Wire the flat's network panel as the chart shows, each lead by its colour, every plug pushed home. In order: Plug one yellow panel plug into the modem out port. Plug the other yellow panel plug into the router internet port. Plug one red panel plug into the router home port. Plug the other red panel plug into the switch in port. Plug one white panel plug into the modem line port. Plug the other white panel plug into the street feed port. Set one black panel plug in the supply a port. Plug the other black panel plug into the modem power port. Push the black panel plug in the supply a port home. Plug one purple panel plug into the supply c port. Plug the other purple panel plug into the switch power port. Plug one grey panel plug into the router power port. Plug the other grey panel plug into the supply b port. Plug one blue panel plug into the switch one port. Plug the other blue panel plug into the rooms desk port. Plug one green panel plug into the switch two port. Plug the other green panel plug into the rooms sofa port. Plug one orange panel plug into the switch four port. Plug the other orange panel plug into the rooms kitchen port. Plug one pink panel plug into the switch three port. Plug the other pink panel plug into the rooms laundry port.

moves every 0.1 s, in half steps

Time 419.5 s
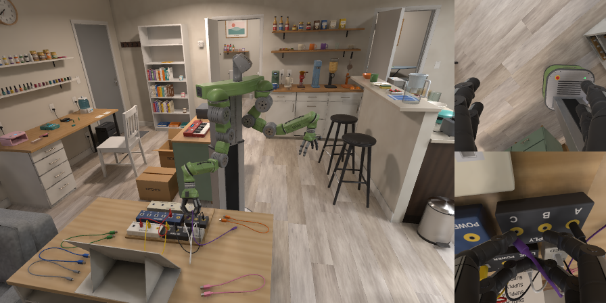C525 R437729534502587451598488482033t519475647i518524646m482505640r482494640e476691629 L637698668500600500421500439126t518574647i518426647m482426647r482574647e569663691

hold
R498496501
R498494501
R500492500
R501492502
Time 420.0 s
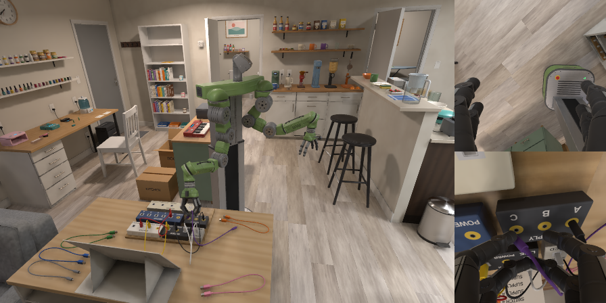C525 R437728534502587451598488482033t519475647i518524646m482505640r482494640e475691628 L637698668500600500421500439126t518574647i518426647m482426647r482574647e569663691

hold
hold
hold
R492498499
R483498497
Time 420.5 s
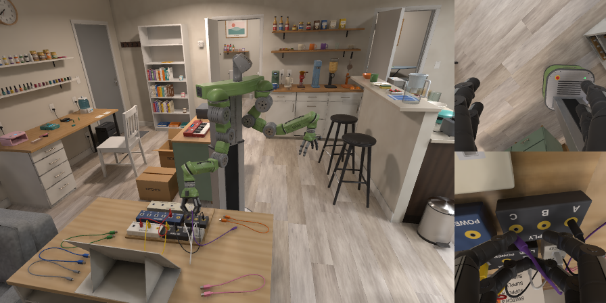C525 R437727534502587451598488482033t519475647i518524646m482505640r482494640e475691628 L637698668500600500421500439126t518574647i518426647m482426647r482574647e569663691

R478498494
R479498488
R481496484
R487496485
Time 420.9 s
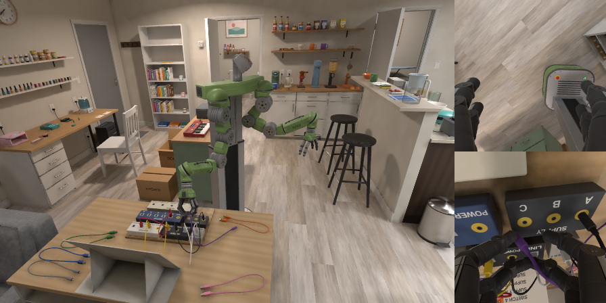C525 R433727531502587451598487482033t519475647i518524646m482505640r482494640e473690625 L637698668500600500421500439126t518574647i518426647m482426647r482574647e569663691

R492496489
R495498493
hold
hold
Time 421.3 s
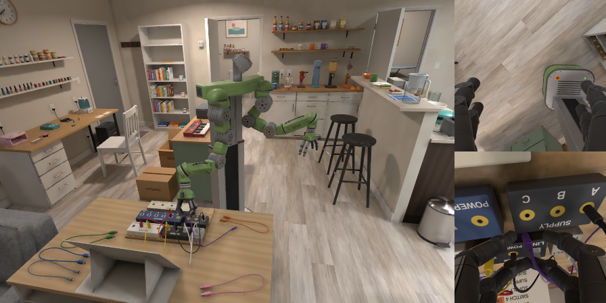C525 R432727529502587451598488482033t519475647i518524646m482505640r482494640e471690623 L637698668500600500421500439126t518574647i518426647m482426647r482574647e569663691

hold
hold
hold
hold
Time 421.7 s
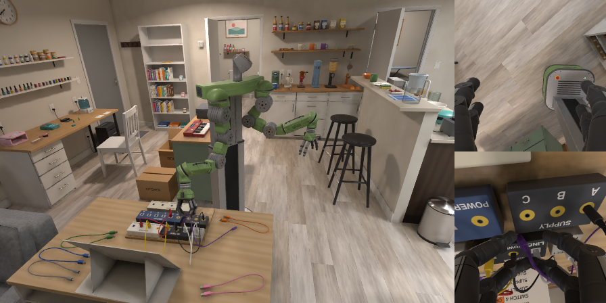C525 R432727529502587451598488482033t519475647i518524646m482505640r482494640e471690623 L637698668500600500421500439126t518574647i518426647m482426647r482574647e569663691

R500490503
R500482503
R501478504
R504478509
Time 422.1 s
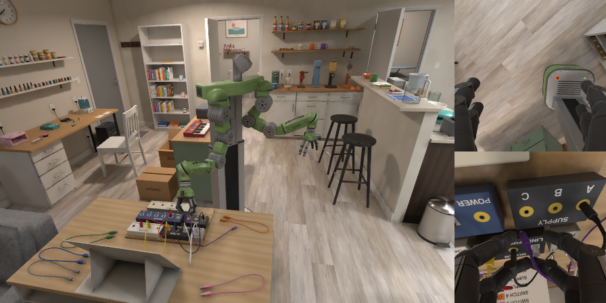C525 R432724530502587451598488482033t519475647i518524646m482505640r482494640e471690623 L637698668500600500421500439126t518574647i518426647m482426647r482574647e569663691

R512484521
R519490530
R522496538
R524500540
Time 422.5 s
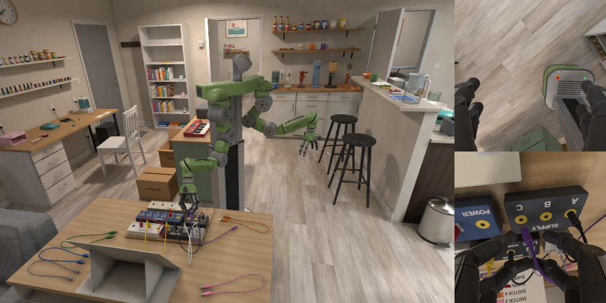C525 R436722536502587451598488482033t519475647i518524646m482505640r482494640e474690627 L637698668500600500421500439126t518574647i518426647m482426647r482574647e569663691

R519504533
R515504524
R508502514
R504502509
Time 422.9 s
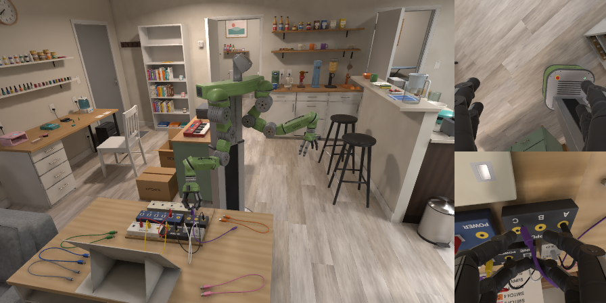C525 R438722540502587451598488482033t519475647i518524646m482505640r482494640e478690632 L637698668500600500421500439126t518574647i518426647m482426647r482574647e569663691

R501500504
hold
hold
hold
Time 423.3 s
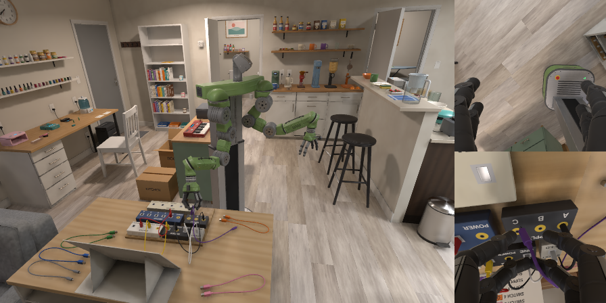C525 R439723541502587451598488482033t519475647i518524646m482505640r482494640e478690633 L637698668500600500421500439126t518574647i518426647m482426647r482574647e569663691

hold
hold
hold
hold
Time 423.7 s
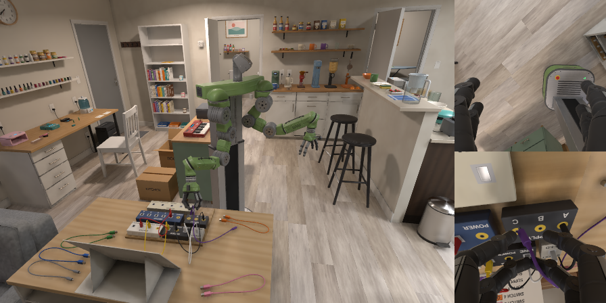C525 R439723541502587451598488482033t519475647i518524646m482505640r482494640e478690633 L637698668500600500421500439126t518574647i518426647m482426647r482574647e569663691

hold
hold
R497500500496500501500
R496500498491500501500
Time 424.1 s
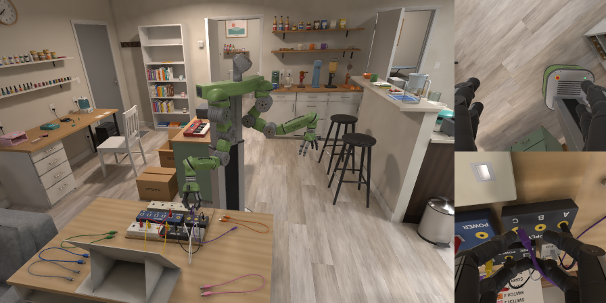C525 R438723540502586449598488482033t519475647i518524646m482505640r482494640e478690633 L637698668500600500421500439126t518574647i518426647m482426647r482574647e569663691

R495502496485500503500
R494502492482500506500
R493502490479500505500
R493502490478500504500
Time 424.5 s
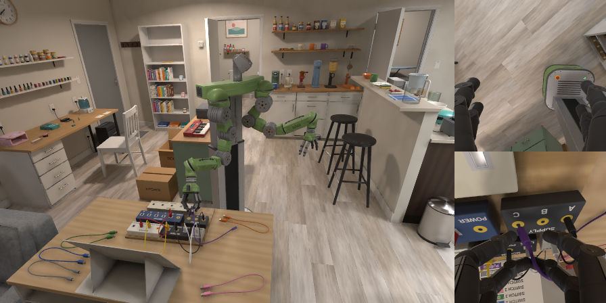C525 R437723538499579439598488484033t519475647i518524646m482505640r482494640e481691636 L637698668500600500421500439126t518574647i518426647m482426647r482574647e569663691

R494502492480500502500
R495502493485500503500
R495500496490500503500
R497500500
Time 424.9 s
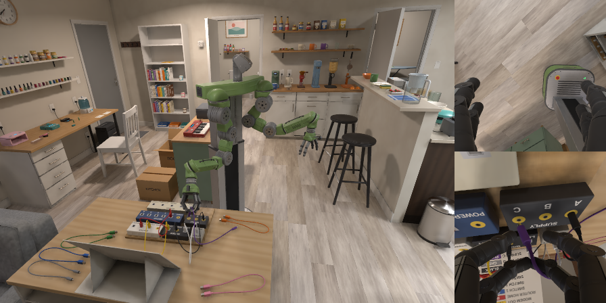C525 R436723536498573431598488485033t519475647i518524646m482505640r482494640e483692639 L637698668500600500421500439126t518574647i518426647m482426647r482574647e569663691

hold
hold
hold
hold
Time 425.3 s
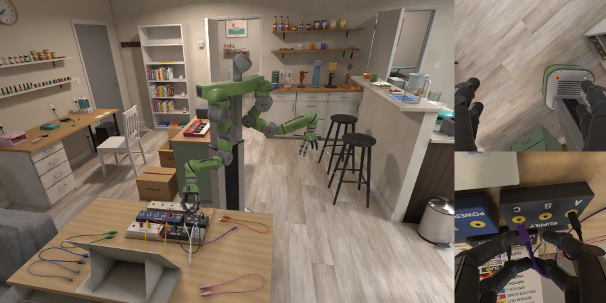C525 R436723536498573431598488485033t519475647i518524646m482505640r482494640e483692640 L637698668500600500421500439126t518574647i518426647m482426647r482574647e569663691

hold
hold
hold
hold
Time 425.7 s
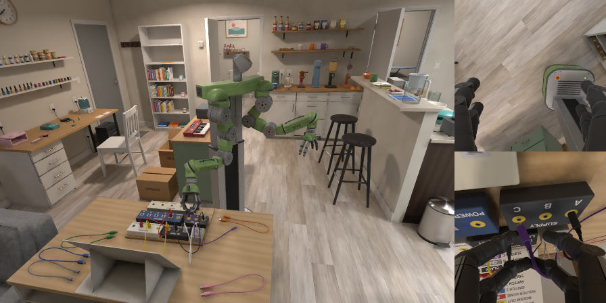C525 R436723536498573431598488485033t519475647i518524646m482505640r482494640e483692640 L637698668500600500421500439126t518574647i518426647m482426647r482574647e569663691

hold
R500500500
R499502498
R499506498
R499506498
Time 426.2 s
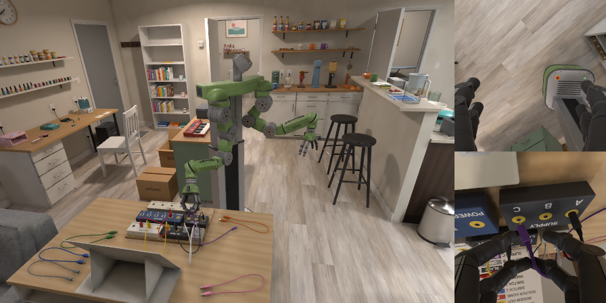C525 R436724536498573431598488485033t519475647i518524646m482505640r482494640e483692639 L637698668500600500421500439126t518574647i518426647m482426647r482574647e569663691

R500506500
R498506501
R500506503
R500504503
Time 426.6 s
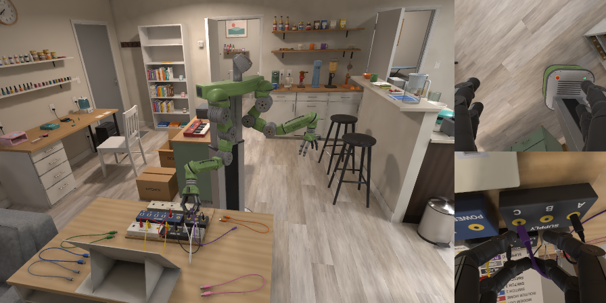C525 R436725536498573431598488485033t519475647i518524646m482505640r482494640e483693639 L637698668500600500421500439126t518574647i518426647m482426647r482574647e569663691

hold
hold
R498500501
hold
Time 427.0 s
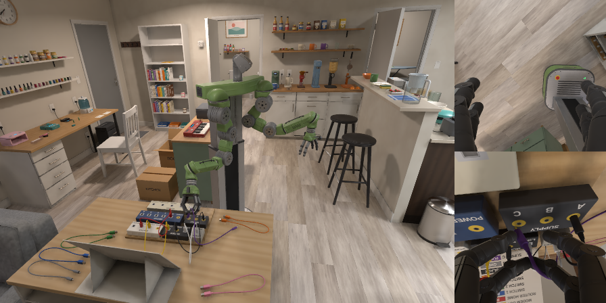C525 R436725536498573431598488485033t519475647i518524646m482505640r482494640e483693639 L637698668500600500421500439126t518574647i518426647m482426647r482574647e569663691

hold
hold
hold
hold
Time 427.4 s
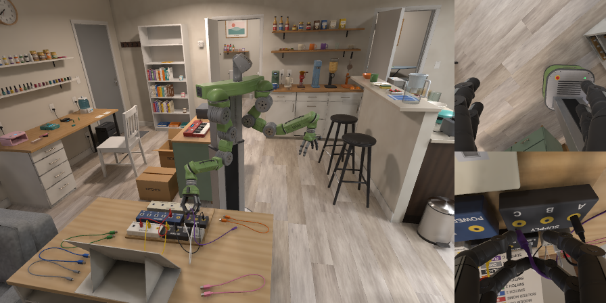C525 R436726536498573431598488485033t519475647i518524646m482505640r482494640e483693639 L637698668500600500421500439126t518574647i518426647m482426647r482574647e569663691

hold
hold
hold
hold
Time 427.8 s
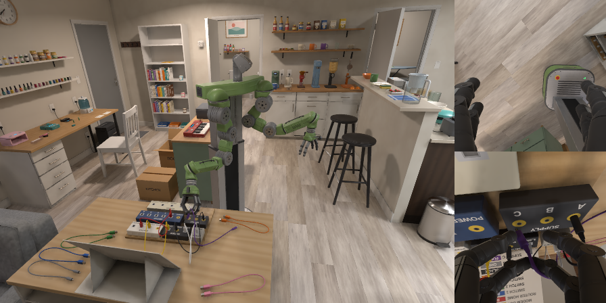C525 R436726536498573431598488485033t519475647i518524646m482505640r482494640e483693639 L637698668500600500421500439126t518574647i518426647m482426647r482574647e569663691

hold
hold
hold
hold
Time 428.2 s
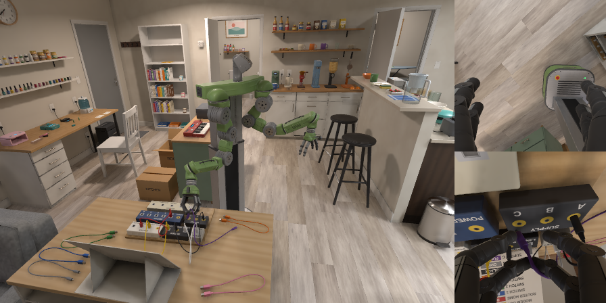C525 R436726536498573431598488485033t519475647i518524646m482505640r482494640e483693639 L637698668500600500421500439126t518574647i518426647m482426647r482574647e569663691

hold
hold
hold
hold
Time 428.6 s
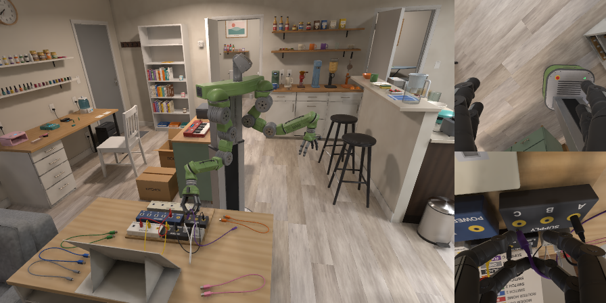C525 R436726536498573431598488485033t519475647i518524646m482505640r482494640e483693639 L637698668500600500421500439126t518574647i518426647m482426647r482574647e569663691

hold
hold
hold
hold
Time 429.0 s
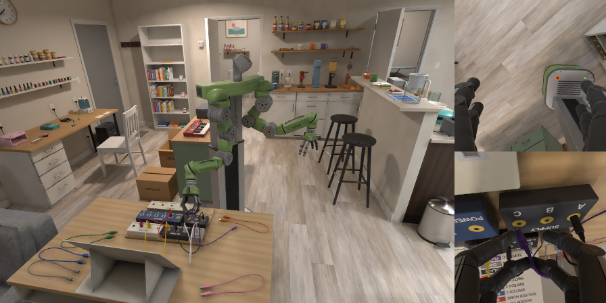C525 R436726536498573431598488485033t519475647i518524646m482505640r482494640e483693639 L637698668500600500421500439126t518574647i518426647m482426647r482574647e569663691

hold
hold
hold
hold
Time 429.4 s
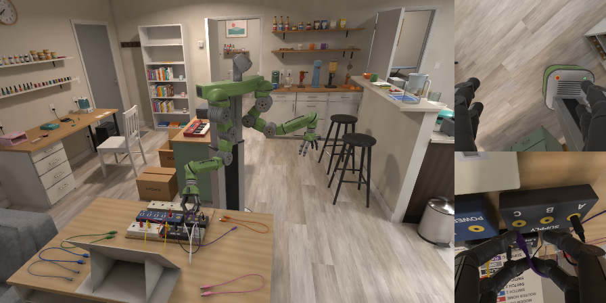C525 R436726536498573431598488485033t519475647i518524646m482505640r482494640e483693639 L637698668500600500421500439126t518574647i518426647m482426647r482574647e569663691

hold
hold
R497500500498502501500
R495500496495502503500
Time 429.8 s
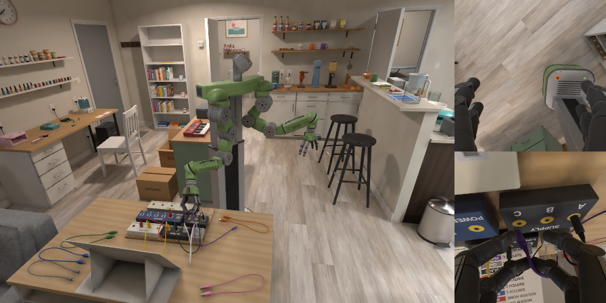C525 R436726536498572431598489484033t519475647i518524646m482505640r482494640e483693640 L637698668500600500421500439126t518574647i518426647m482426647r482574647e569663691

R494500495492502506500
R491498494491502509500
R488498494490504510500
R487500492487504509500
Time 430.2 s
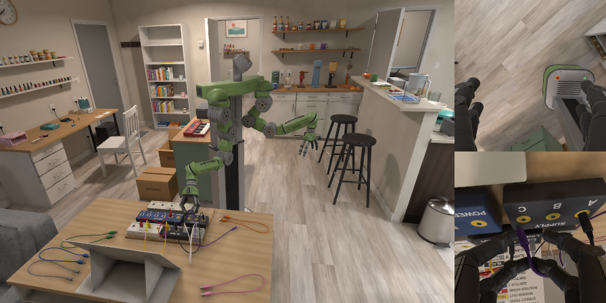C525 R434725534493568427598493483033t519475647i518524646m482505640r482494640e484693641 L637698668500600500421500439126t518574647i518426647m482426647r482574647e569663691

R486500490485502510500
R486500490485502510500
R487498492487504509500
R491500494490504507500
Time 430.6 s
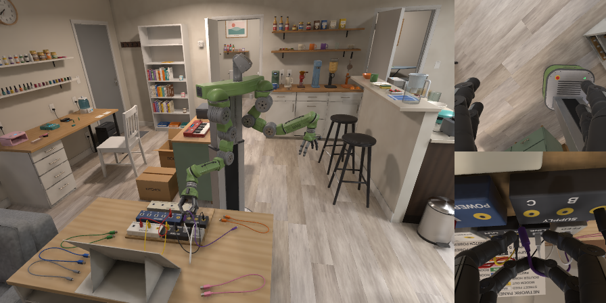C525 R431725532487560421598498482033t519475647i518524646m482505640r482494640e485694643 L637698668500600500421500439126t518574647i518426647m482426647r482574647e569663691

R495498496493502505500
R496498498
R497500500498500501500
hold
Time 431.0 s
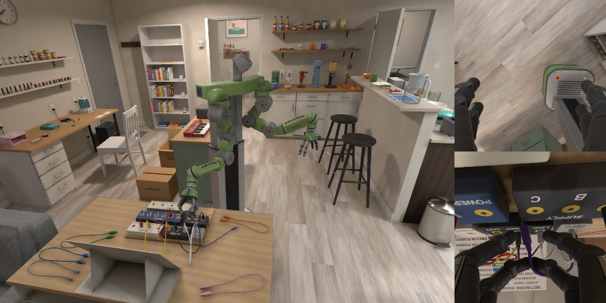C525 R430725531485557419598499481033t519475647i518524646m482505640r482494640e486694643 L637698668500600500421500439126t518574647i518426647m482426647r482574647e569663691

hold
hold
hold
hold
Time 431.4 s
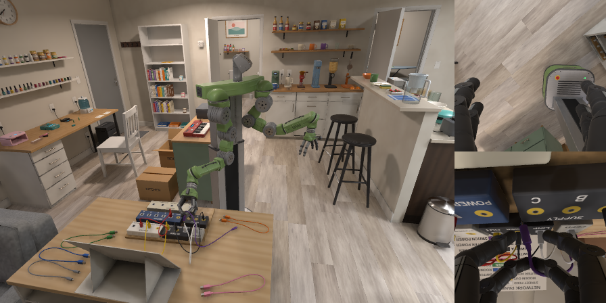C525 R430725531485557419598500481033t519475647i518524646m482505640r482494640e486694643 L637698668500600500421500439126t518574647i518426647m482426647r482574647e569663691

hold
hold
hold
hold
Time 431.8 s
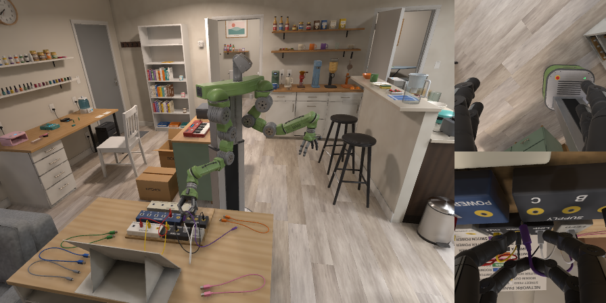C525 R430725531485557419598500481033t519475647i518524646m482505640r482494640e486694643 L637698668500600500421500439126t518574647i518426647m482426647r482574647e569663691

hold
hold
hold
hold
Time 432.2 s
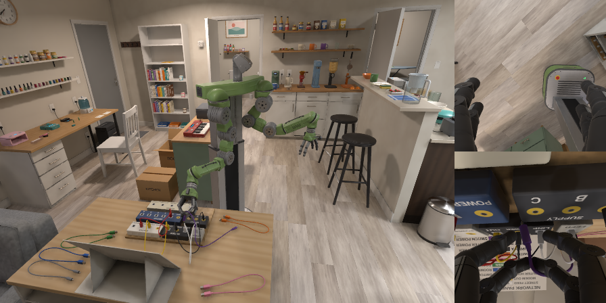C525 R430725531485557419598500481033t519475647i518524646m482505640r482494640e486694643 L637698668500600500421500439126t518574647i518426647m482426647r482574647e569663691

hold
hold
hold
hold
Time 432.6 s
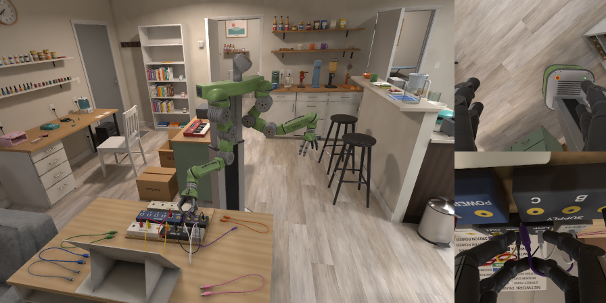C525 R430725531485557419598500481033t519475647i518524646m482505640r482494640e486694643 L637698668500600500421500439126t518574647i518426647m482426647r482574647e569663691

hold
hold
hold
hold
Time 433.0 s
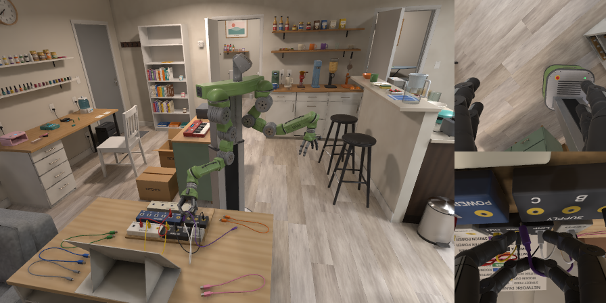C525 R430725531485557419598500481033t519475647i518524646m482505640r482494640e486694643 L637698668500600500421500439126t518574647i518426647m482426647r482574647e569663691

hold
hold
hold
hold
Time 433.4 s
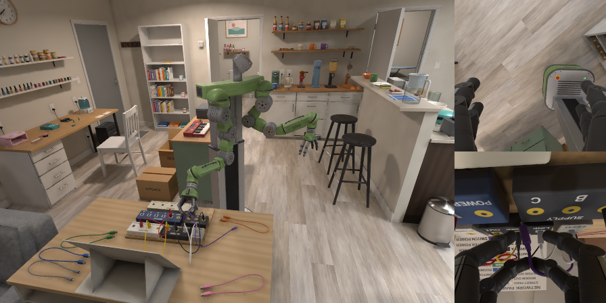C525 R430725531485557419598500481033t519475647i518524646m482505640r482494640e486694643 L637698668500600500421500439126t518574647i518426647m482426647r482574647e569663691

hold
hold
hold
hold
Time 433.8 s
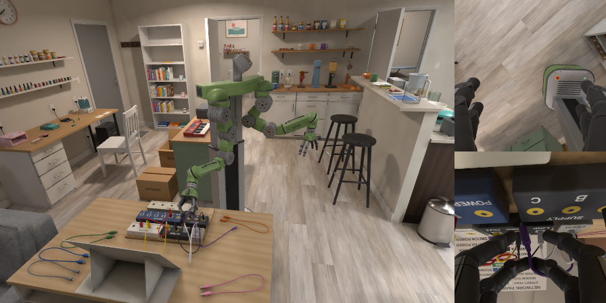C525 R430725531485557419598500481033t519475647i518524646m482505640r482494640e486694643 L637698668500600500421500439126t518574647i518426647m482426647r482574647e569663691

hold
hold
hold
hold
